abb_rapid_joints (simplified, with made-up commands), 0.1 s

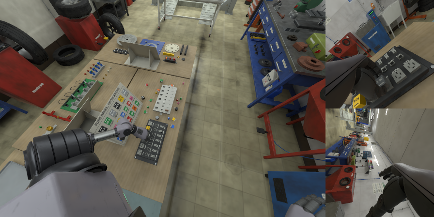R joints -11 52 135 154 46 -163, 509 -376 1269, 72 -62 -30, 67 53 52, 96, tips 15 -12 123, 26 105 124, 5 106 125, -16 106 122, -40 102 103. L joints -40 33 117 59 -47 -60, 215 305 909, 3 -1 -100, -55 84 -3, 22, tips 15 -29 124, 22 -66 125, 5 -65 125, -12 -43 56, -28 -40 51. Torso joints 667. Base. Camera 201 51 1763, 31 38 -87, 78 -63 0
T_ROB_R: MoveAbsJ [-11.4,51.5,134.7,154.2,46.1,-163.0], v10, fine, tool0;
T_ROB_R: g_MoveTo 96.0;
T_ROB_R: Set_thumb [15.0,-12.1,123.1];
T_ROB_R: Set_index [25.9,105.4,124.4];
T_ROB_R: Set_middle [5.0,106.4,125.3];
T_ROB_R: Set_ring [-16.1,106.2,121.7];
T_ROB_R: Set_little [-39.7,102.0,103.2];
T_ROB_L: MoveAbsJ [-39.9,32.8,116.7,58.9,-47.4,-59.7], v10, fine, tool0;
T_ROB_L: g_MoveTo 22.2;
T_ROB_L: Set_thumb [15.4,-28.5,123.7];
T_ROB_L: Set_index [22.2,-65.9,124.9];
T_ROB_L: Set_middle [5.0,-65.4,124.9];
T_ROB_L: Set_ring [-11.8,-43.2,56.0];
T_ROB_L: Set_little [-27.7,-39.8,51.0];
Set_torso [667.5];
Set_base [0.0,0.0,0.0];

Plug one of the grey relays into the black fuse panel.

T_ROB_R: MoveAbsJ [-11.4,51.7,134.7,154.2,46.2,-162.9], v10, fine, tool0;
T_ROB_R: Set_ring [-16.1,106.2,121.8];
T_ROB_L: MoveAbsJ [-39.5,32.4,115.5,59.7,-47.6,-61.5], v50, fine, tool0;
T_ROB_L: g_MoveTo 7.6;
T_ROB_L: Set_thumb [17.8,-53.4,114.7];
T_ROB_L: Set_index [21.2,-52.4,120.9];
T_ROB_L: Set_middle [5.0,-51.8,119.0];
T_ROB_L: Set_ring [-11.6,-42.4,55.6];
T_ROB_L: Set_little [-27.4,-39.5,51.3];
